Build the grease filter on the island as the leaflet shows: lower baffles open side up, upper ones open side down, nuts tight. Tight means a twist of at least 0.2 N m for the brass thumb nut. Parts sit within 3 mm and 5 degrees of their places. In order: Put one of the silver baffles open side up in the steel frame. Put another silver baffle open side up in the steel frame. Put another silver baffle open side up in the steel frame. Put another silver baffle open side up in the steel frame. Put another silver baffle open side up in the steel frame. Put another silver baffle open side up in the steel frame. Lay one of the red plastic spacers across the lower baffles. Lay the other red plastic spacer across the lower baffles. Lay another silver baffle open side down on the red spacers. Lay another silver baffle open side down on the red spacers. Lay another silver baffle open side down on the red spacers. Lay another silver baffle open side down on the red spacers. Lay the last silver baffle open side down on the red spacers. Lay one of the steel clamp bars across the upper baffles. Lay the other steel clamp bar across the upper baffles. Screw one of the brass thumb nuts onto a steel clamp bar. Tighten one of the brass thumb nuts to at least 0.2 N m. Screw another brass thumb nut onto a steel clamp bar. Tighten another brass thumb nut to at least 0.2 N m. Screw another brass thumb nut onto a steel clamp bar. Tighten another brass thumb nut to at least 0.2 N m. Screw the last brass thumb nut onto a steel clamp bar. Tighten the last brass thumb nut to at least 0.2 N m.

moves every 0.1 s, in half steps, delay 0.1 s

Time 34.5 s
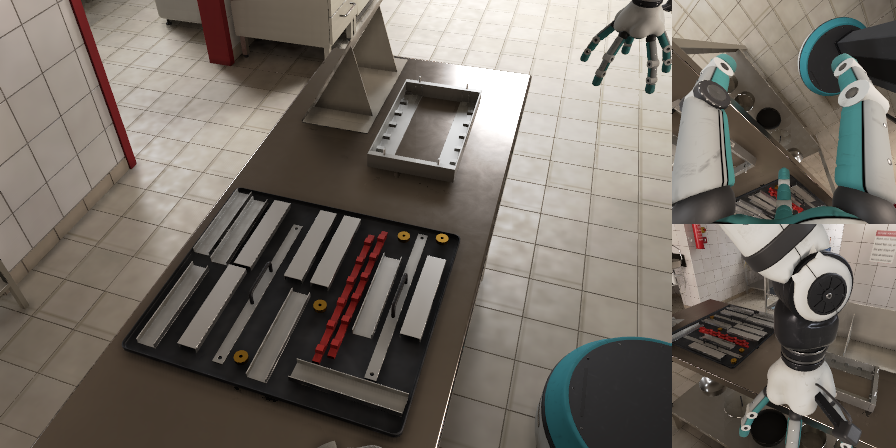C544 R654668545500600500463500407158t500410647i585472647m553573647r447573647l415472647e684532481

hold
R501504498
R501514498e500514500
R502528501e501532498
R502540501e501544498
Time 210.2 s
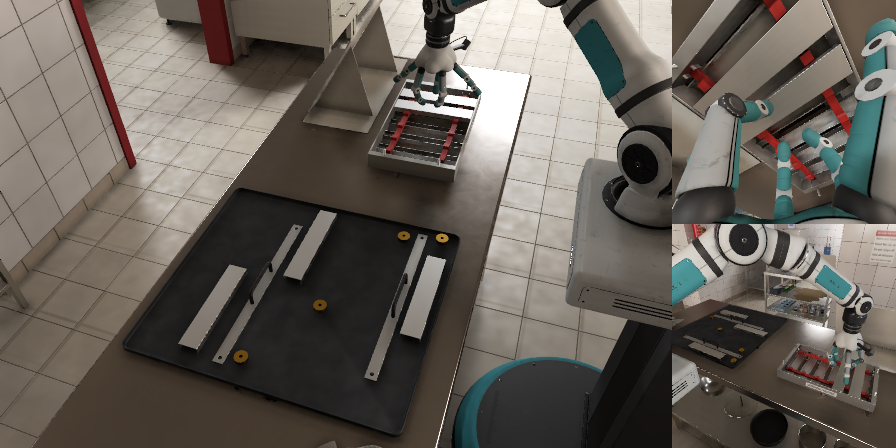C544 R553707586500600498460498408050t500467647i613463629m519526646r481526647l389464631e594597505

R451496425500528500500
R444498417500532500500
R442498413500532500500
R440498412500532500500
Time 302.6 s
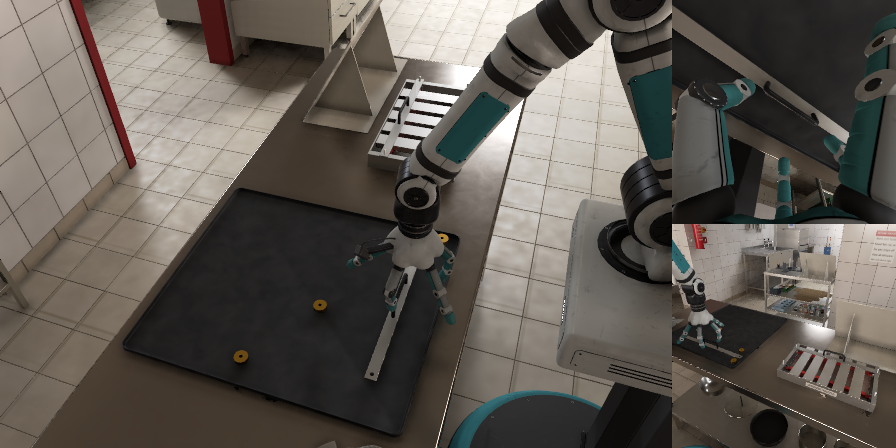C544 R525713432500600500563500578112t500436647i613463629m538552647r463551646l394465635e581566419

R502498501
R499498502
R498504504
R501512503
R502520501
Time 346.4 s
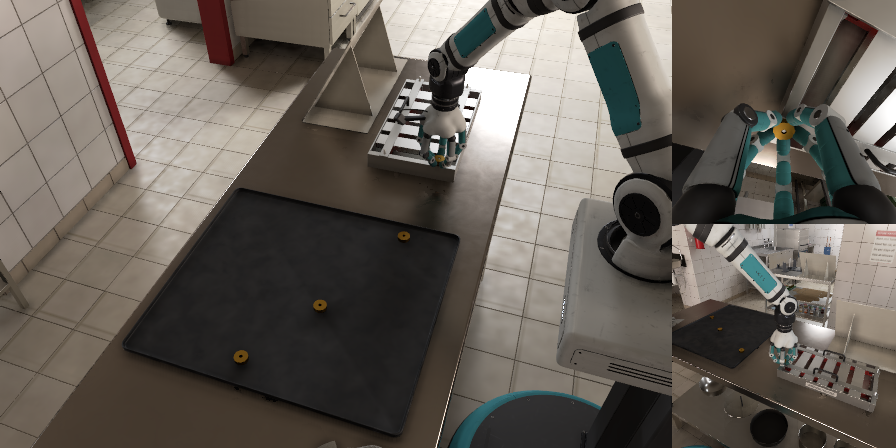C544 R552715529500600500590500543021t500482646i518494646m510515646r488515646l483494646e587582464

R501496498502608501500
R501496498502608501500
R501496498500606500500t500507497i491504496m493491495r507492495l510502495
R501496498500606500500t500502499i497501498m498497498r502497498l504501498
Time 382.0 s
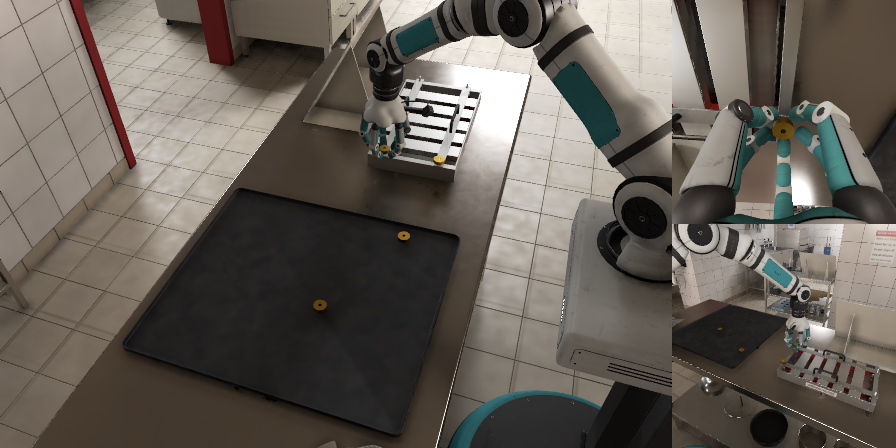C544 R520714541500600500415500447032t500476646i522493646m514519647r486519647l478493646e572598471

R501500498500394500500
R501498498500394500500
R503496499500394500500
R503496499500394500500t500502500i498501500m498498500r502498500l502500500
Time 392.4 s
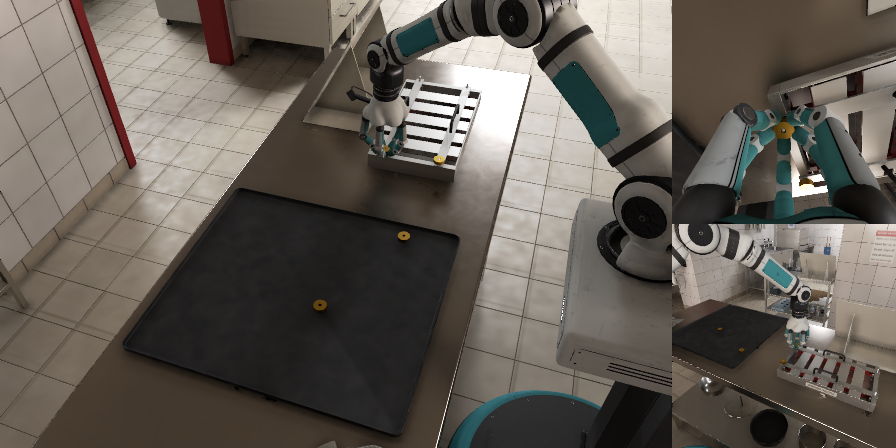C544 R520714541500600500597500477021t500481646i518495646m510514646r489515646l483494646e572598471

R501496498500592500500t500499500i501500500m500501500r500501500l499500500
R501496498500520500500m500501500
R501498498500440500500r499500499
R501498498500400500500t500499499i501500499m500500499r499500499l499499499
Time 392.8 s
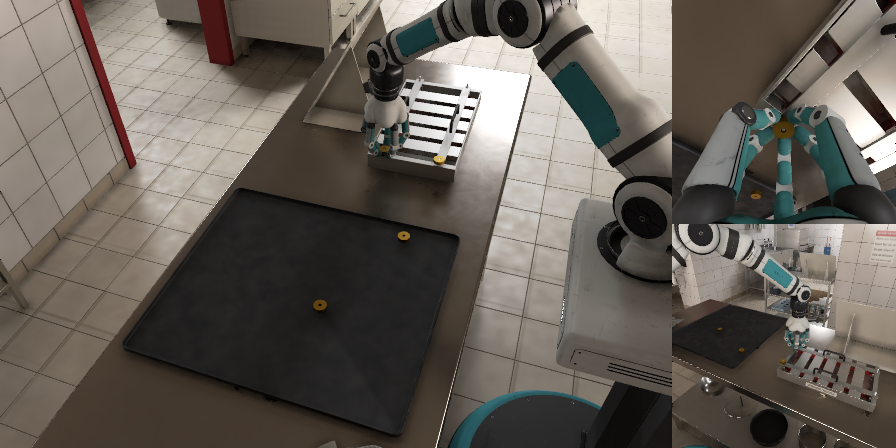C544 R520714541500600500588500453024t500479647i519495647m510516647r489516647l481494646e572598471

R501498498500394500500t500497499i502499499m502501499r498502499l497499499
R501498498500394500500t500497500r499502500
R501498498500394500500t500499500i502499499l499500500
R501498498500392500500i502499501m502502501r499502501l500500501
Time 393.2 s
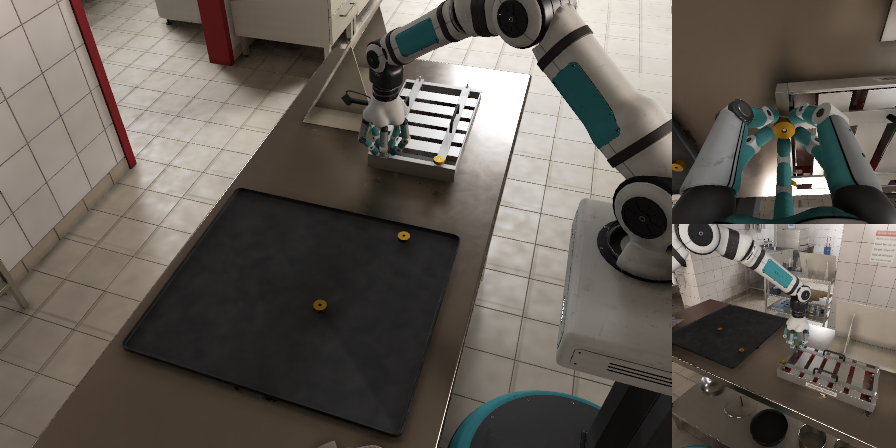C544 R520714541500600500592500538028t500476646i521494646m512518646r487517646l479493645e572598471

R501496498499392502500i501499501
R501496498499394502500m501501500
R503498499500394500500t500500501l499500501
R503498499500394500500t500499501
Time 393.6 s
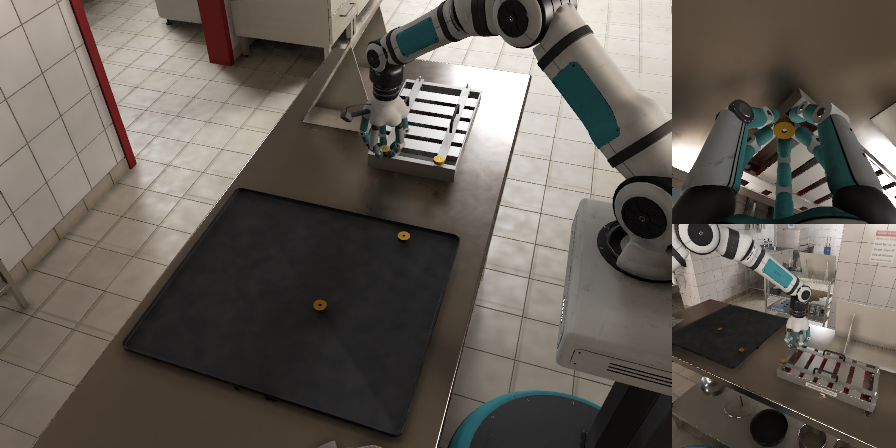C544 R520714541500600500537500593030t500477646i522493647m513519646r487519647l479493646e572598471

R501498498500394500500m501501500
R501498498500394500500l499500500
R502498496500394500500
R501498498500394500500
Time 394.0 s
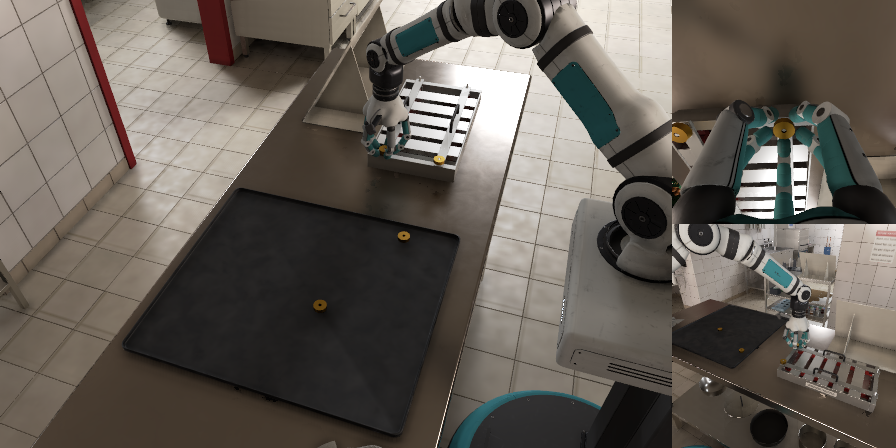C544 R520714541500600500460500592032t500476647i522493647m514520646r486519647l478493647e572598471

R501498498502394501500
R501498498500392500500
R501496498500392500500
R503498499500394500500
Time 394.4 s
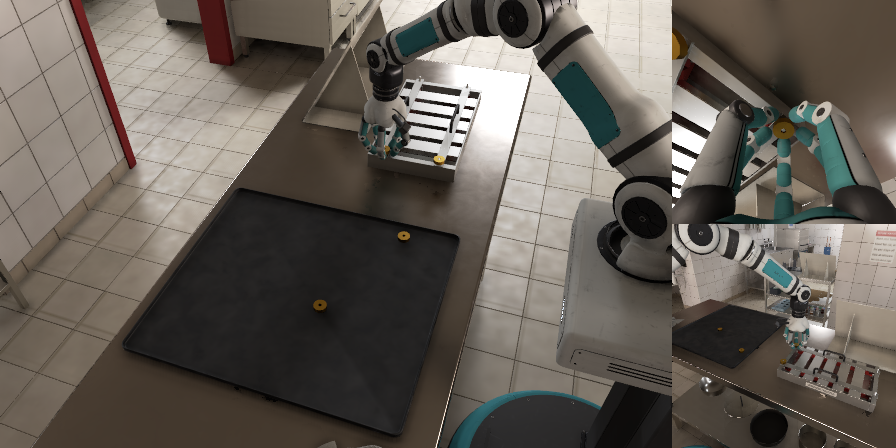C544 R520714541500600500410500544032t500476647i522493647m514520646r486519647l477493647e572598471

R503498499500394500500
R501498498500394500500
R501498498500394500500
R502498496500394500500
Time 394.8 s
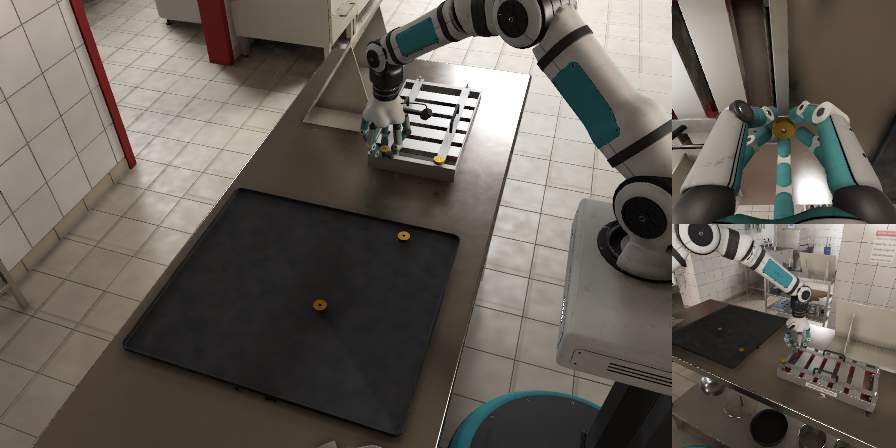C544 R520714541500600500409500458032t500476647i522493647m514520646r486519647l477493647e572598471

R502498496502394501500
R501498498502394501500
R501498498500394500500
R501498498500392500500t500501500i499500500r500499500l501500500
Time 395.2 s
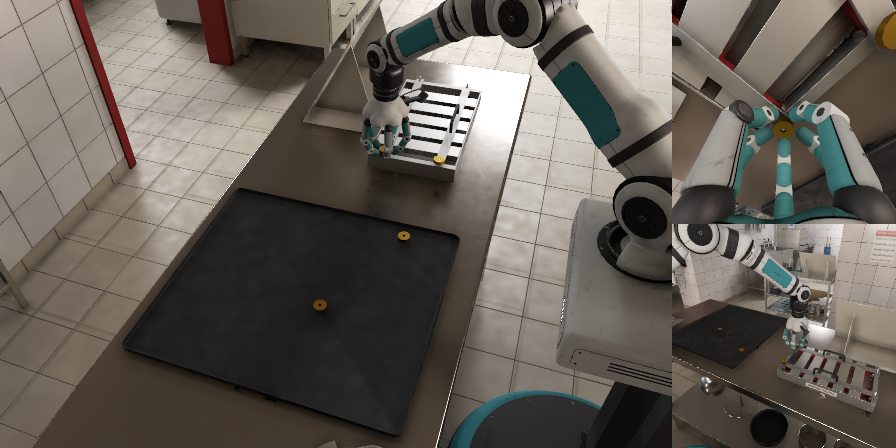C544 R520714541500600500466500406032t500476647i522493647m514520646r486519647l477493647e572598471

R503498499500392500500t500505500i496501500m498497500r502497500l504501500
R503496499500394500500i495501500r503496500l505502500
R501498498500422500500t500505500i495502500m498496500r503496500l505502500
R501498498500464500500t500501500i495501500m498496501r503496500l505502500
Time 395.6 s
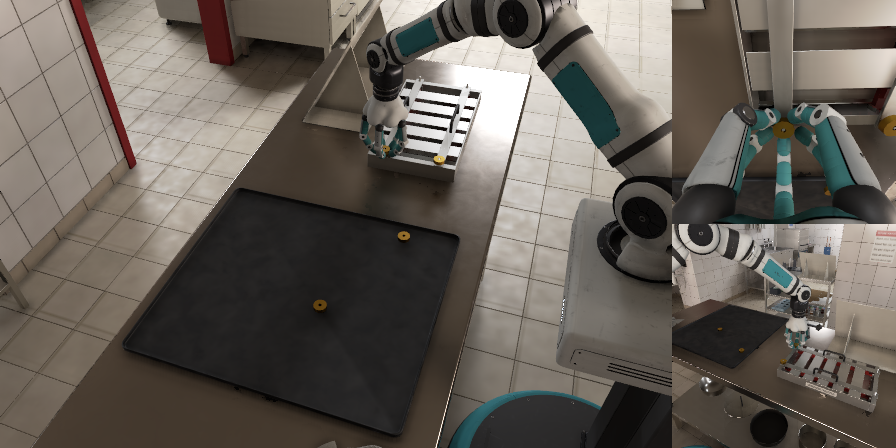C544 R520714541500600500532500405026t500479647i519494647m513518646r488516647l481494647e572598471

Ri499500500m497496501r501500500l501500500
Rt500504498i495501498m498498498r503497498l504502498
Rt500509495i490503494m495493494r506492494l509504494
R501498498500528500500t500513493i485505491m492489491r509488491l515506491
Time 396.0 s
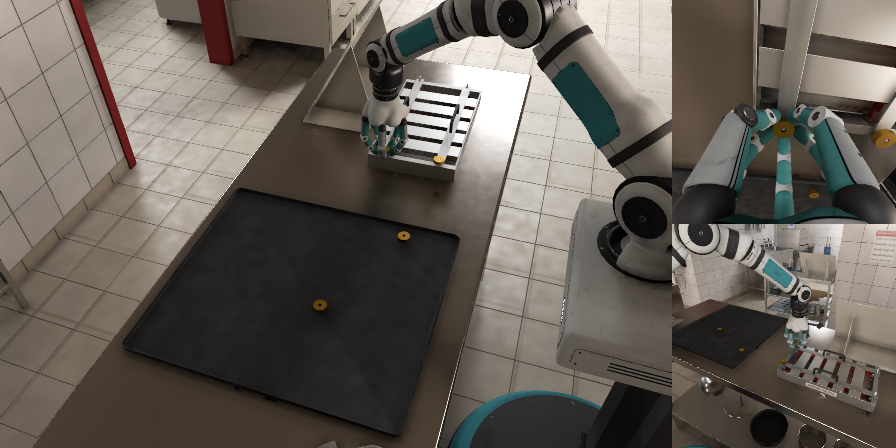C544 R520714541500600500540500408022t500480647i518494647m511516646r489515647l482494647e572598471

R501498498500570500500i484505491m492488492r509487492l515506491
R502496496502598501500r508487492
R502496496502606501500l514505492
R502496496500606500500
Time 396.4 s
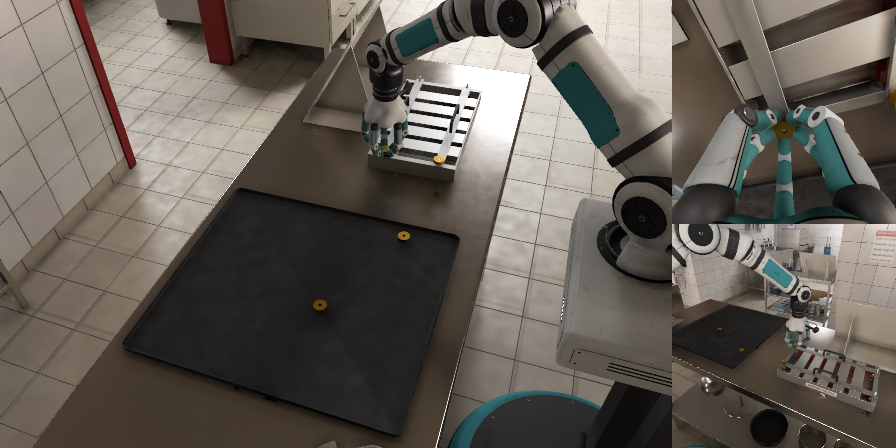C544 R520714541500600500478500402021t500481646i517495647m511515646r490515646l483494646e572598471

R502496496500606500500
R502496496500606500500
R502496496499608502500
R502496496499608502500
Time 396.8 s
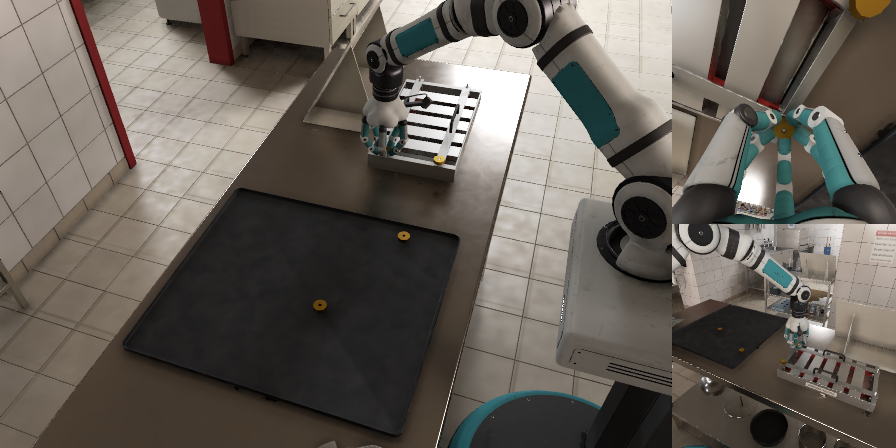C544 R520714541500600500421500439021t500481646i517495647m511515646r490515646l483494646e572598471

R502496496500606500500
R502496496500606500500
R502496496500606500500
R502496496498606499500t500511495r507486492
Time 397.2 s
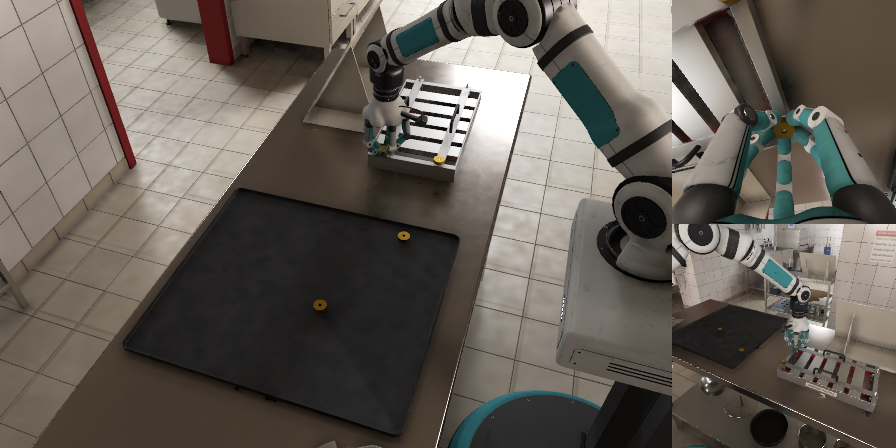C544 R520714541500600500403500524021t500481646i517495646m511516646r490515646l483494646e572598471

R502496496498606499500
R502496496500608500500
R502496496502608501500
R501496498500606500500
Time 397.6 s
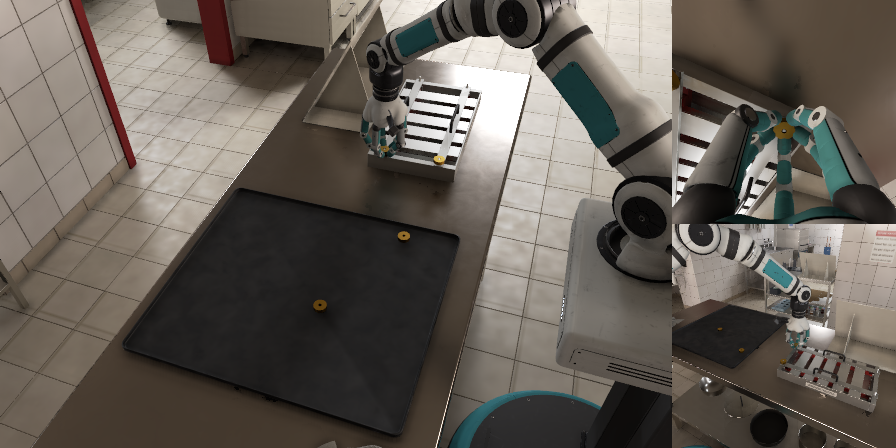C544 R520714541500600500449500586021t500482646i517495646m511516646r490515646l483494646e572598471

R501496498500606500500
R501496498500606500500
R502496496500606500500
R502496496500606500500m493487492
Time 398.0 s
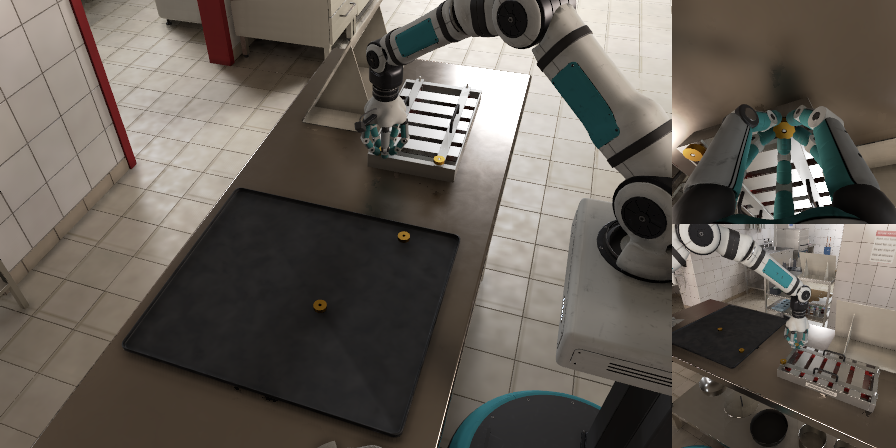C544 R520715541500600500525500597021t500482647i517495647m511516646r490515646l483494646e572598471

R501496498502608501500
R501496498502608501500
R502496496500606500500
R501496498500606500500
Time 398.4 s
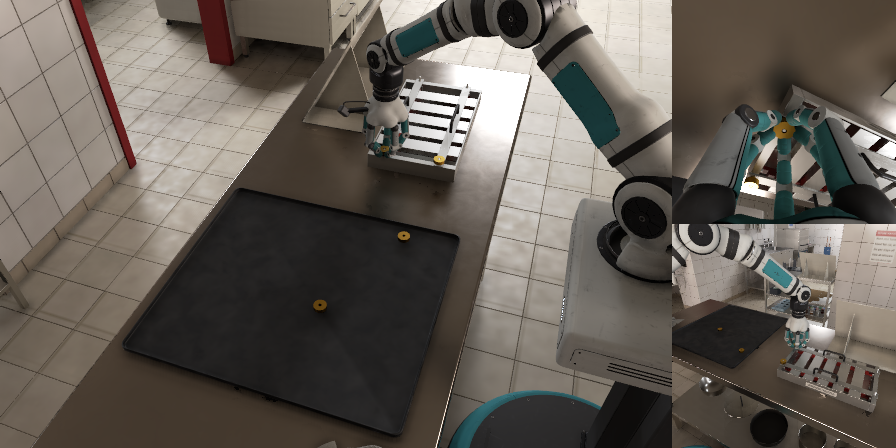C544 R520715541500600500587500550021t500482647i517495647m511515646r490515646l483494646e572598471

R501496498500606500500
R502496496500606500500
R501496498500606500500t500507497i490503495m495492496r504491496l508503496
R501496498500608500500t500501499i498501499m499499499r501498499l501501499
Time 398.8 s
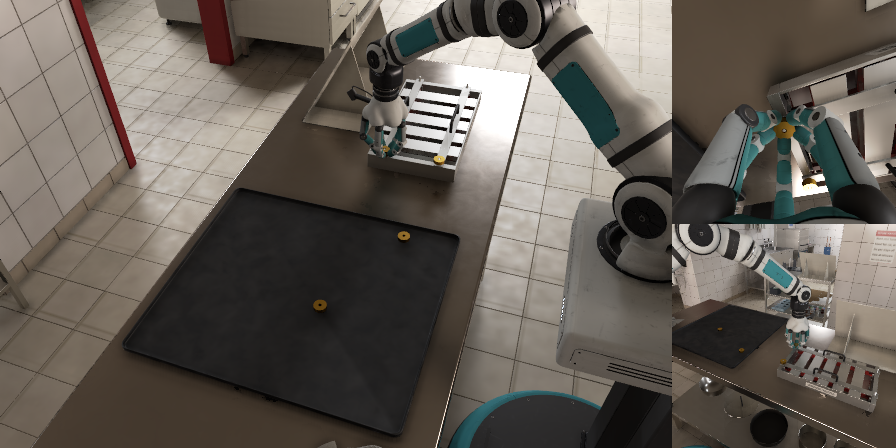C544 R520715541500600500596500473021t500481647i517495647m511515646r490515646l483494646e572598471

R502496496500582500500t500499500i501500500m500501500r500501500l499500500
R502496496500502500500
R501498498502428501500t500500499m500501500r499500500
R501498498502396501500t500499499i500500499m501501499r499501499l499500499
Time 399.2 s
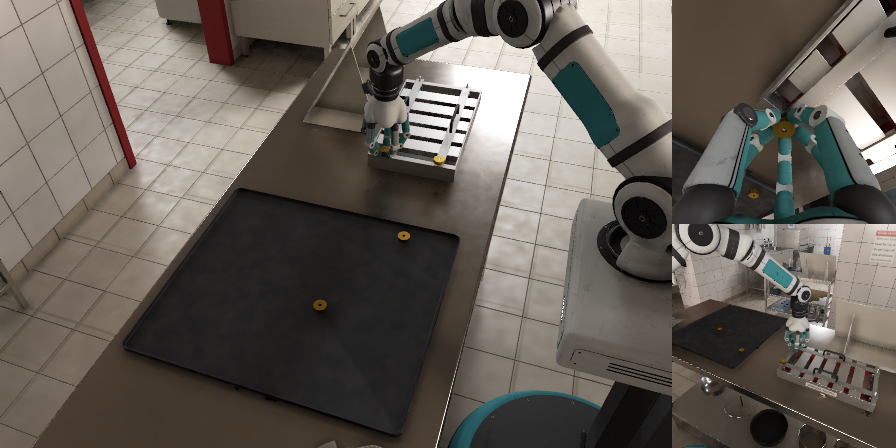C544 R520714541500600500590500456024t500480647i520495647m512517646r489516647l481493647e572598471

R503498499500392500500t500496499i503498499m503502499r497503499l497499499
R501498498500394500500t500497500m502502500r498504499l496499500
R501498498500394500500m501501501r498503500l497499501
R501498498500394500500
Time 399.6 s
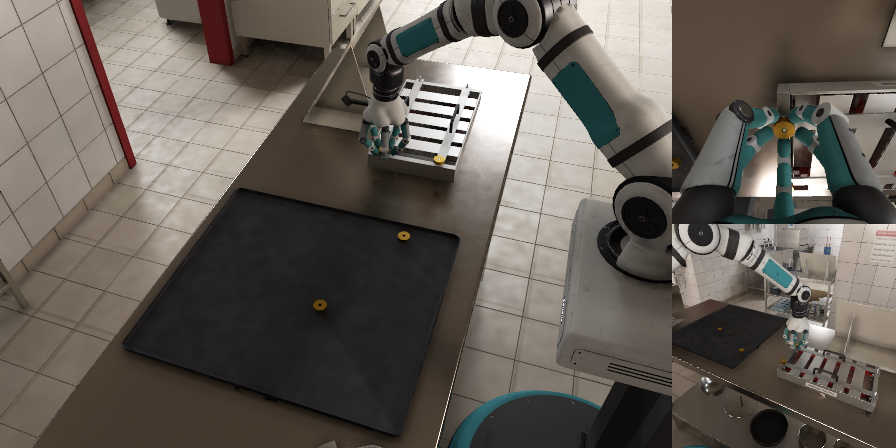C544 R520714541500600500591500542031t500477646i522493646m514519646r486519646l478493646e572598471

R503498499500394500500t500499500
R503498499500394500500
R501496498500392500500
R501498498500392500500m500501500
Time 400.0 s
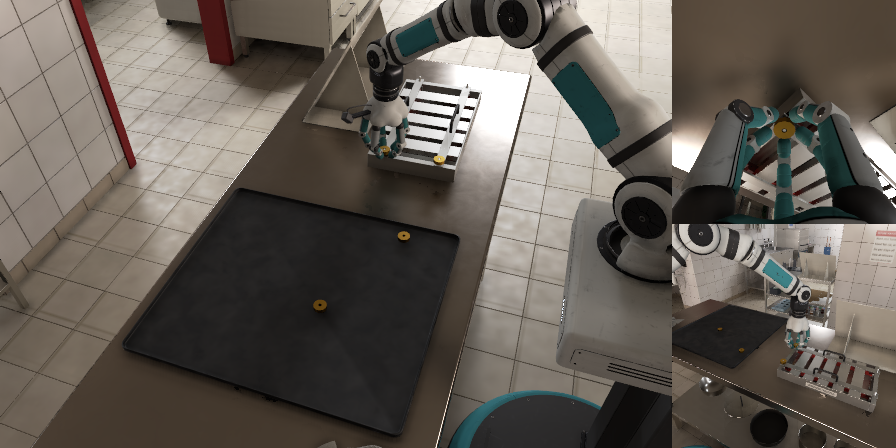C544 R520714541500600500533500594032t500476646i523493646m514519647r486520646l478492647e572598471

R501498498500394500500
R501498498500394500500
R501498498500394500500
R501498498500394500500
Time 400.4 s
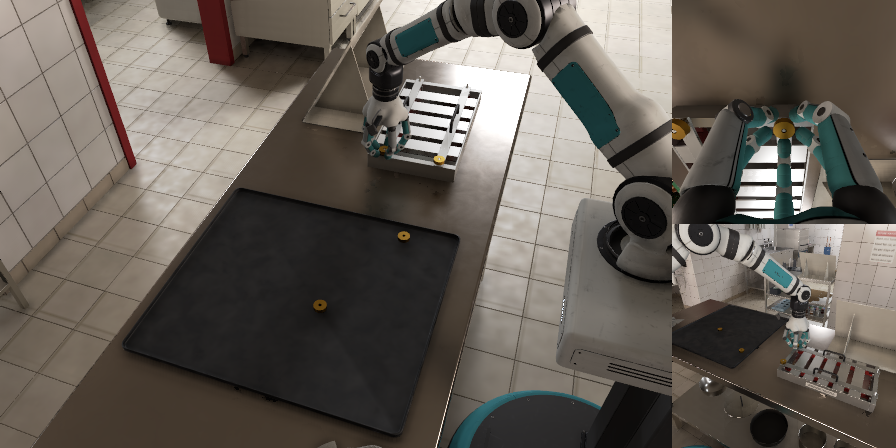C544 R520714541500600500456500590032t500476646i523493646m514520647r486520646l478492647e572598471

R504498497500394500500
R504498497499394502500
R501496498499394502500
R501498498500394500500
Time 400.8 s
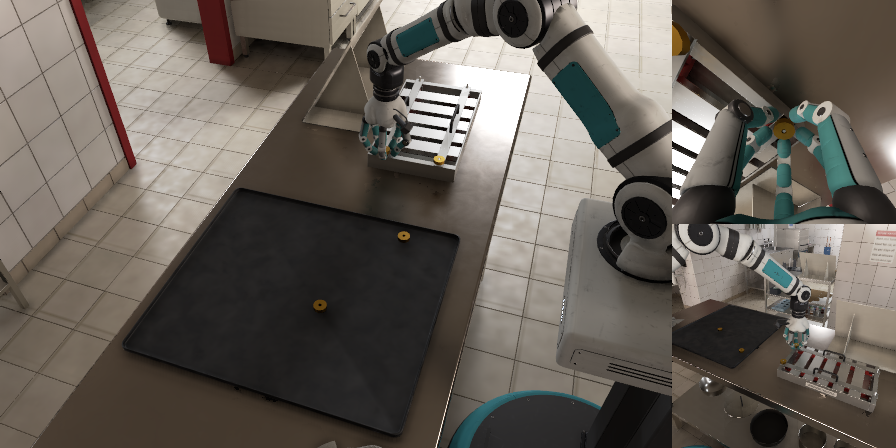C544 R520714541500600499409500541032t500476646i523493646m514520647r486520646l478492647e572598471

R501498498502392501500
R501498498502392501500
R503496499500394500500
R501498498500394500500
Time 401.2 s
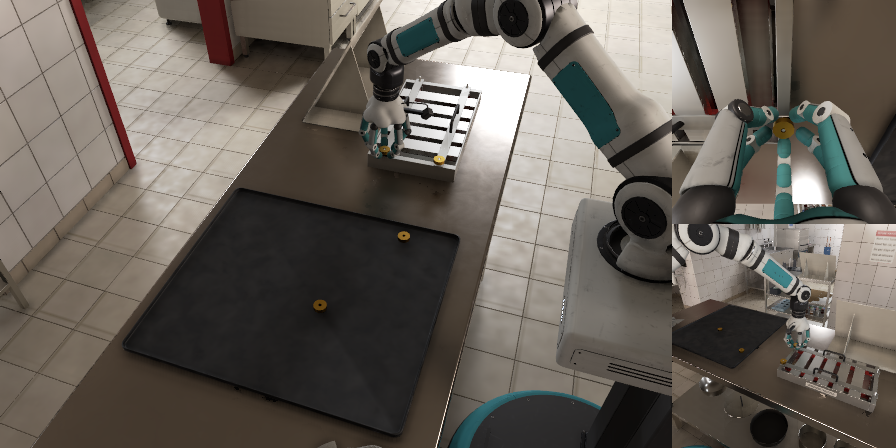C544 R520714541500600500411500454032t500476646i523493646m514520647r486520646l478492647e572598471

R501498498500394500500
R501498498502394501500
R501498498502394501500
R501498498500394500500t500501500i499500500m500499500l501501500
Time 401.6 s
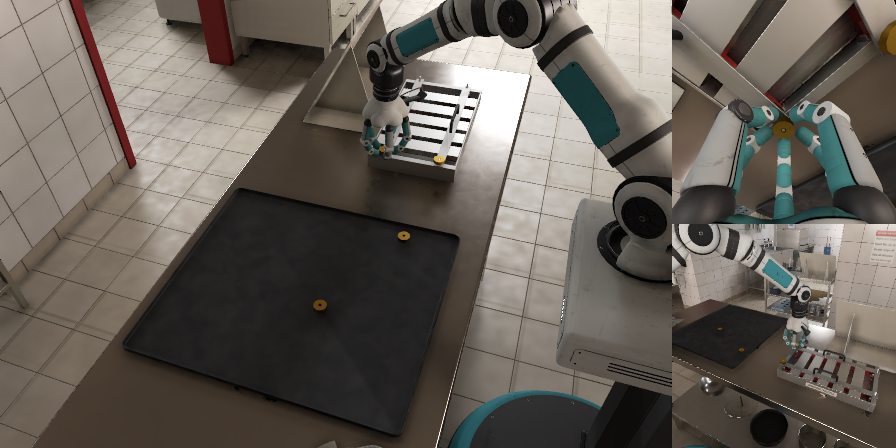C544 R520714541500600500470500405032t500476646i523493646m514520647r486520646l478492647e572598471

R501498498500394500500t500504500i496501500m498496500r502497500l505502500
R503498499500396500500
R503496499502428501500t500504500i496501500m497496500r502497500l505502500
Rt500504500i496501500m497496500r502496500l501500500
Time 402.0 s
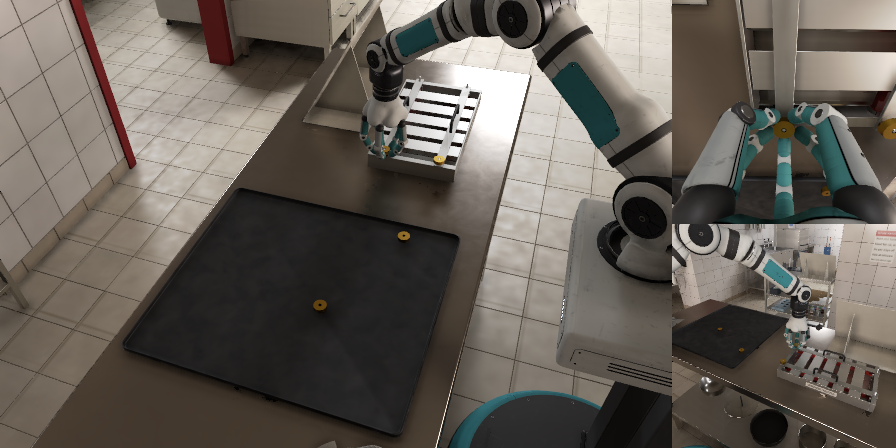C544 R520714541500600500538500408026t500480646i519494647m512517647r488517646l481493647e572598471

R502498496500494500500t500504500i496501500m500499499r502497500
Rt500499500i500500499m500500499r502496500
Rt500503498i495502497m496494497r503497498l508504496
R501498498500504500500t500508496i489503494m492490494r506493495l514505493
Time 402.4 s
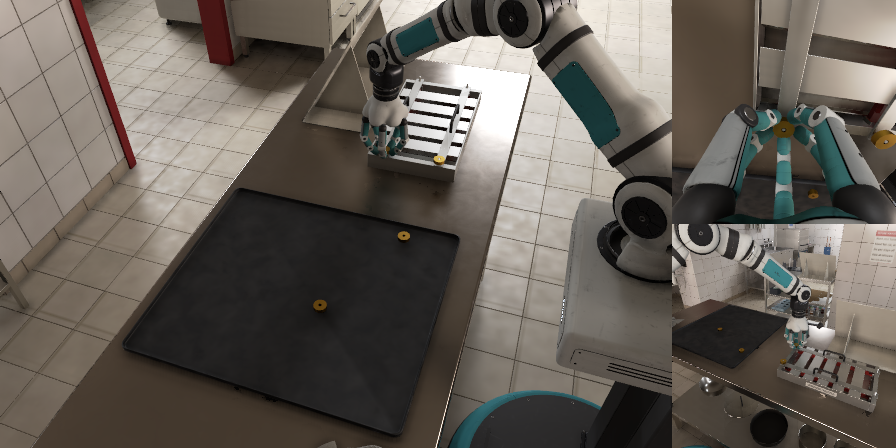C544 R520714541500600500541500409023t500480647i519494647m512516646r489515647l481493647e572598471

R501498498500536500500t500509496i488504494m492490494r506493494
R501498498500576500500m493491495
R501498498500598500500m492491494
R502498496500604500500t500508496i488503494m491490494r505491495l514505493
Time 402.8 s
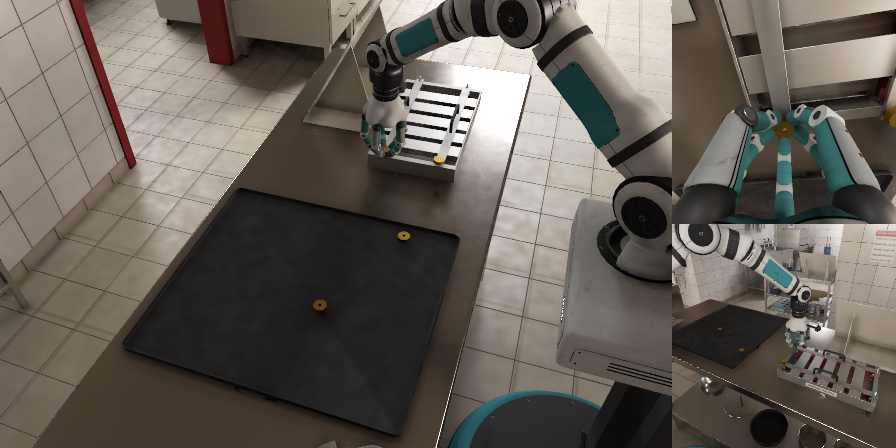C544 R520714541500600500505500400021t500482646i518495646m511515646r490515646l482494647e572598471

R502498496500604500500t500509495i486504492m490488492r506490493l516505491
R502498496500604500500t500510495i485504492r507489493
R501496498500604500500m490488492l517505491
R501496498500604500500
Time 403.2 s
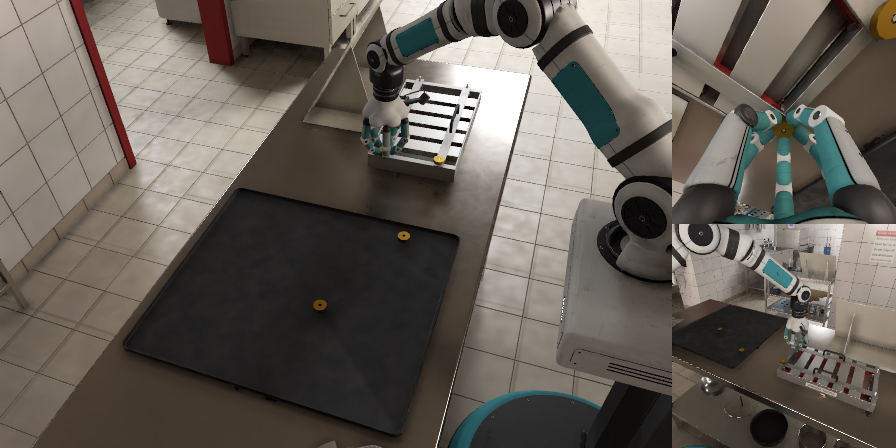C544 R520714541500600500427500432020t500482646i517495646m511514646r489514645l482493647e572598471

R501496498500606500500
R502496496500606500500
R502496496500604500500
R501496498500604500500
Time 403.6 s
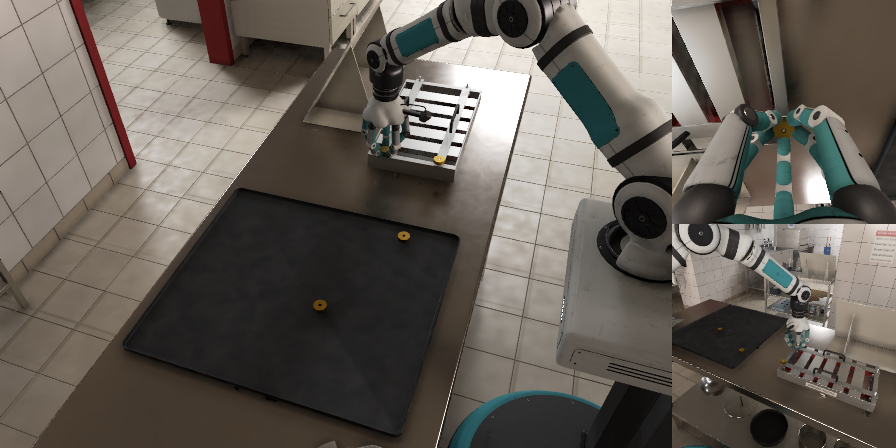C544 R520714541500600500400500494020t500482646i517495646m511514646r489515645l482493647e572598471

R501496498500604500500
R502496496500604500500
R502496496500604500500
R502496496500604500500
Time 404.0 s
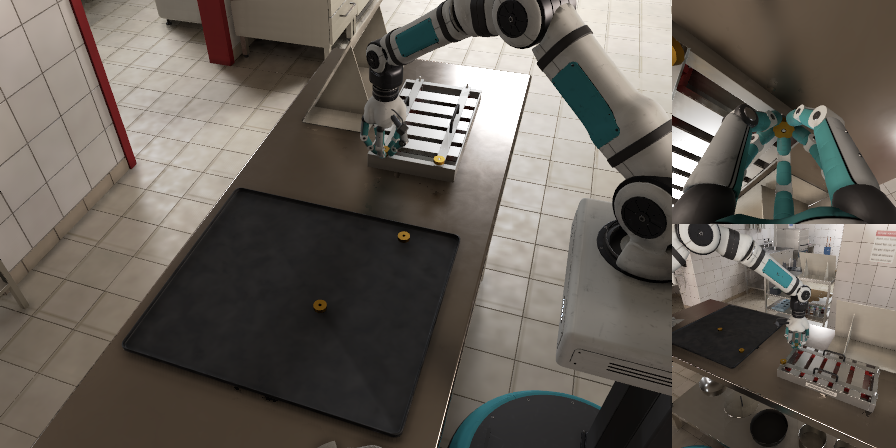C544 R520714541500600500431500572020t500482646i517495646m511515646r489515646l482493647e572598471

R502496496500598500500
R502496496500562500500
Rt500510495i486503493m489489492
hold
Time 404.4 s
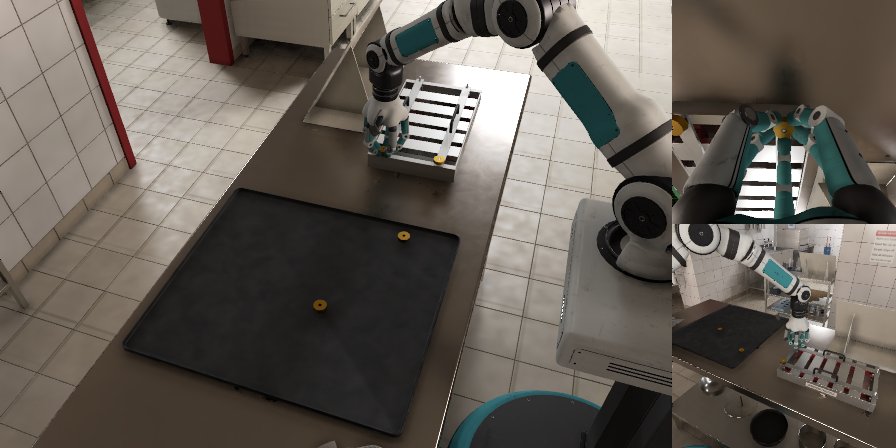C544 R520714541500600500471500596020t500482646i517495646m511515647r490515646l482494647e572598471

hold
R501496498500518500500t500514491i479505487m485483486r511483488l523507485
R501496498500534500500t500516490i477506485m483481484r513481486l525508483
R502496496500540500500t500517490l526508483
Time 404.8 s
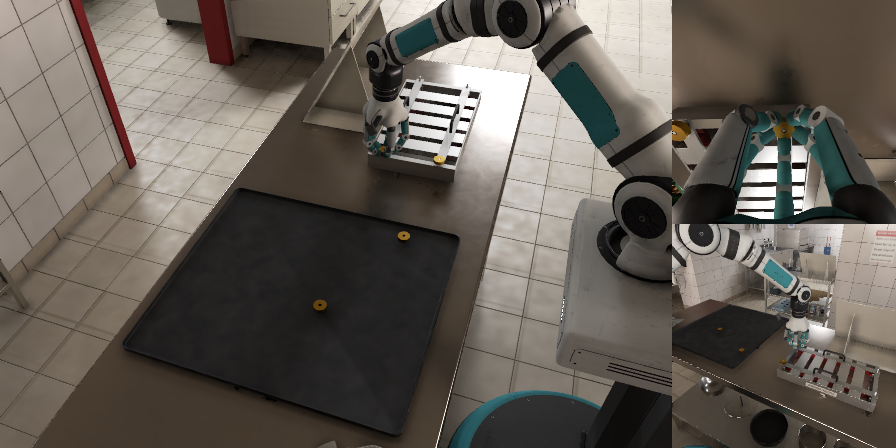C544 R520715541500600500480500598020t500483646i517495646m511514646r490515645l483494647e572598471

R502496496502542501500i477506485
R501496498502542501500
R501496498500542500500
R501496498500542500500
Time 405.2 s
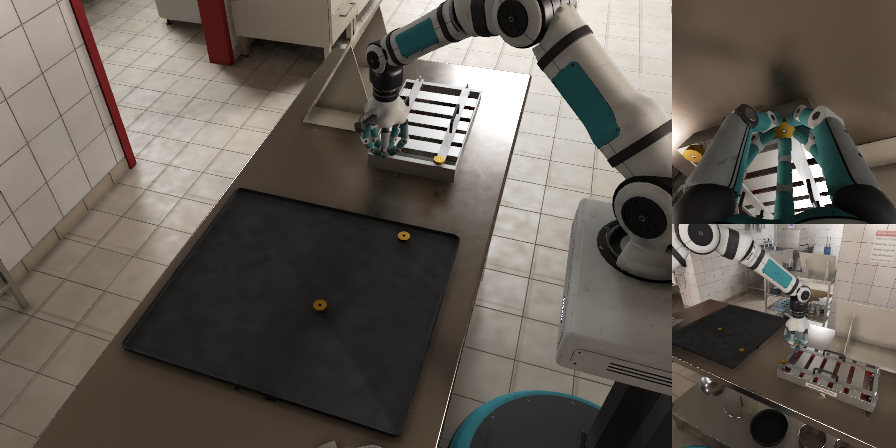C544 R520715541500600500514500599020t500483646i517494646m512514646r490515645l483494646e572598471

R501496498500542500500
R501496498500542500500i477507485m481483484r511480486l525507484
R501496498499542502500
R501496498499544502500
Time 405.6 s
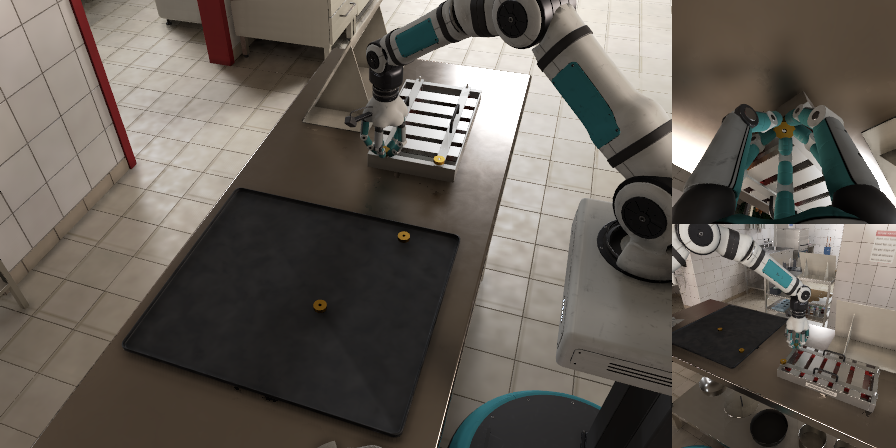C544 R520715541500600500544500590020t500483646i516494646m513513646r491516645l483495646e572598471

R501496498500544500500i477509485m479484484r509479486l525506484
R501496498500542500500
R501496498500542500500i478510485m478485484r508478486l525504484
R503496499500544500500
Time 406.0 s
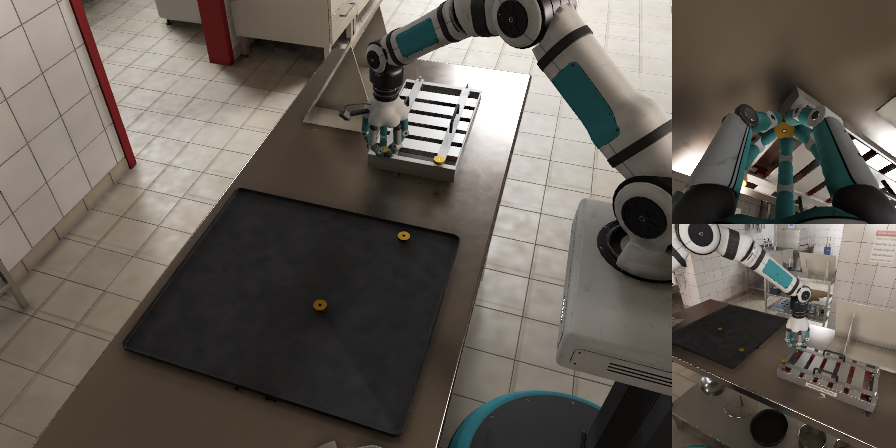C544 R520715541500600500566501575020t500483646i516493646m513513646r492516645l483496646e572598471

R503496499500542500500
R504496497500532500500i479512485m476485484r507477486l525502484
R504496497500522500500
R502496496500516500500i482515486r505476486l527499484
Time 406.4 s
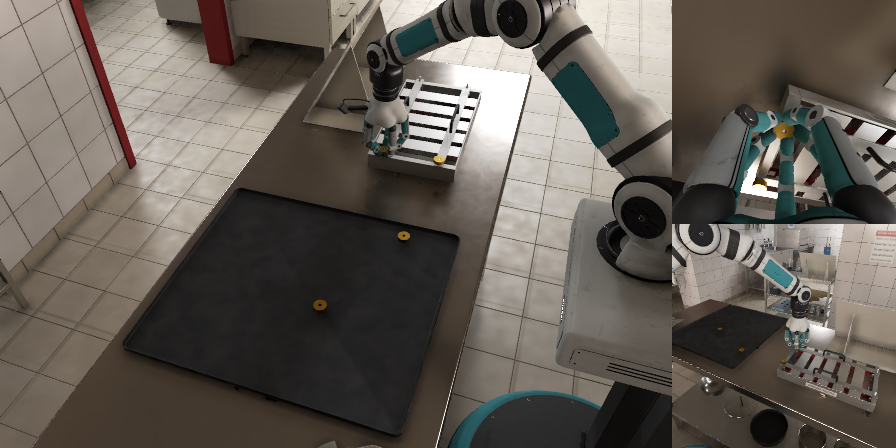C544 R520715541500600500584501554019t500482646i514491645m508515646r493517645l482497646e572598471

R502496496500514500500i482517486m483483485r503475486l527498484
R502496496500514500500
R502496496500516500500t501517489i483518486r502474486l527497484
R502496496500516500500i483519486r501474486l528497484
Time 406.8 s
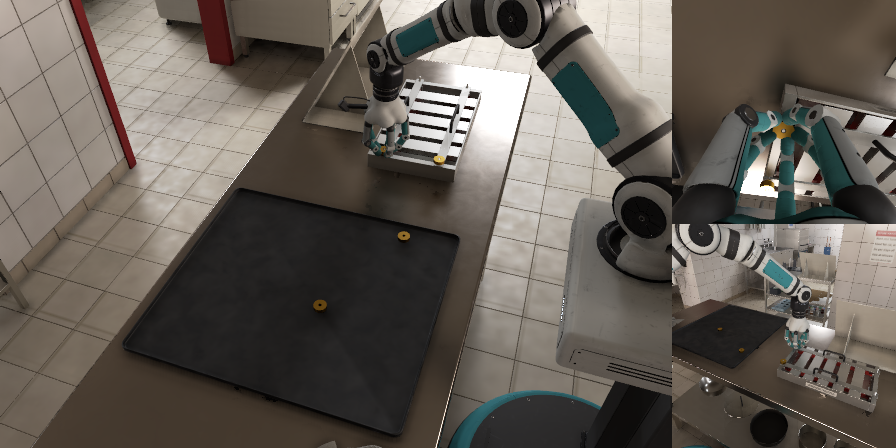C544 R520715541500600500589501545019t500482646i514491645m509515646r494517645l482497646e572598471

R502496496500516500500
R501498498500498500500i483521485m483482485r500473485l528496483
hold
Ri484521485m484482485r499472485
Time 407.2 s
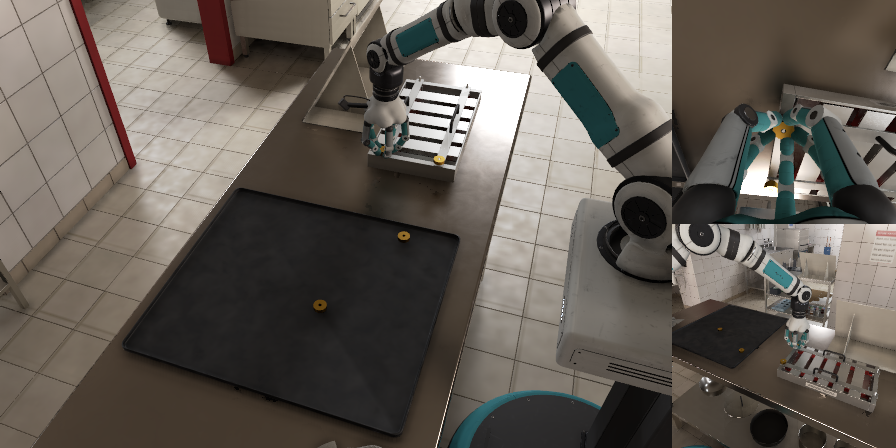C544 R520715541500600499590501544019t500482645i515493645m508515646r493516645l483494647e572599471

Rm485482486l528500483
hold
Rt500512493i486513490m490487491r505481490l520503489
Rt500504499i496504498m497496498r500494498l506501498
Rt500499500i500499500m500501500r500501500l499500500
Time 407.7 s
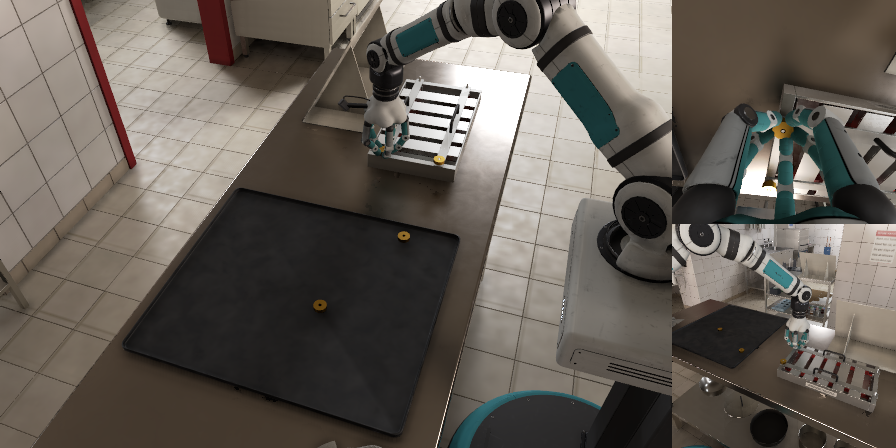C544 R520715542500600499589501545020t500482646i516494646m508515646r492517646l482493647e572599471

R502498496
Rt500499499i500500499m500500499r499500499l500499499
Ri501500499m500500499r498500499l500499499
Rt500497499i503500499m501502499r497501499l497498499
Rt500497500m501503500r497502500
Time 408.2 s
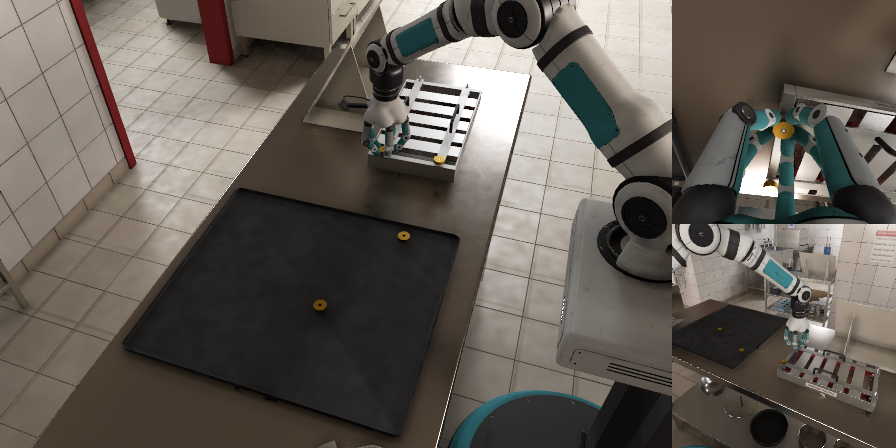C544 R520715541500600499590501544024t500480646i518492646m510517646r491519645l481493647e572599471

Ri503500500m501503499
Rt500500501m501502500r499501501l498499501
Rt500499501i502500501m502501501r498500501l498500501
Ri502500501m503500501r498499501l499501500
Rr498499501
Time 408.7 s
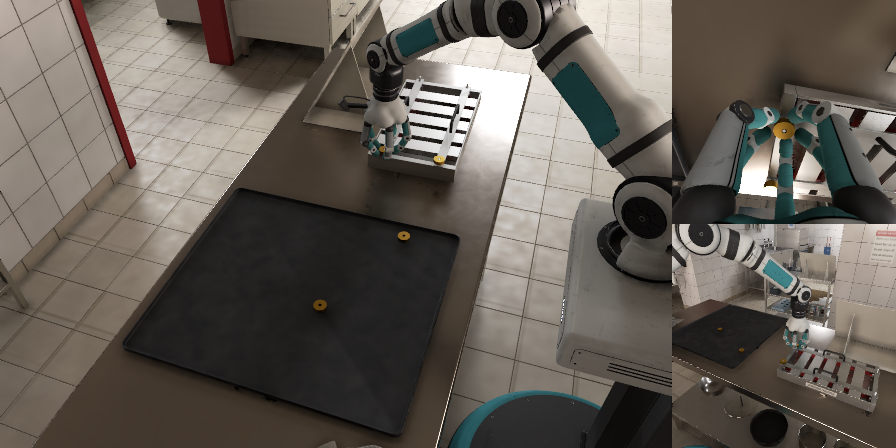C544 R520715541500600499590501544031t500477646i522493646m513520646r487520646l477492647e572599471

Rt500499500
Rr499500500
Ri501500500r499500500
Rt500499500
R501492498i502500500m501501500r499501500l499500500
R501484498t500499500
R501472494500498500500
